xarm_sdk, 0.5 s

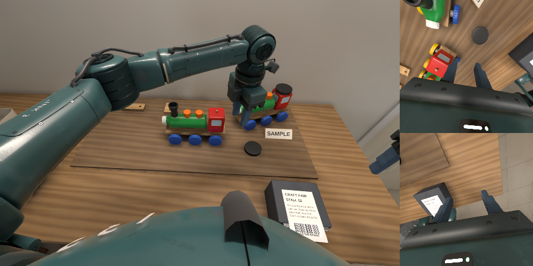R 368 -357 190, 1 -1 -100, 1 -100 1, 67. L 514 -33 154, 0 0 -100, -86 -50 0, 38. Base. Head 10 49. Camera 106 14 528, 65 12 -75, 18 -98 0
right.set_servo_cartesian([368.3, -356.8, 190.3, 179.7, -0.4, 0.4])
right.set_gripper_position(518)
left.set_servo_cartesian([513.9, -33.3, 153.6, -179.9, -0.2, -59.8])
left.set_gripper_position(296)
base.move(0.0, 0.0, 0.0)
head.move(10.2, 48.7)

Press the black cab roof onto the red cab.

right.set_servo_cartesian([368.3, -356.9, 190.3, 179.7, -0.5, 0.4])
left.set_servo_cartesian([507.4, -99.0, 83.9, -179.8, -0.4, -59.9])
head.move(10.1, 48.7)
